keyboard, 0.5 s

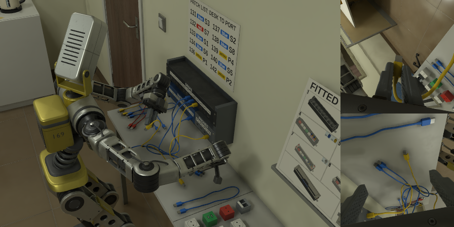R 125 1060 1130, -22 85 48, -90 0 -43, 100. L -93 973 1318, -25 54 -81, 68 69 25, 14. Base. Camera 1245, 0 57 82, 100 0 0

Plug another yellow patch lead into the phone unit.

L> a1 e1 l1 x14
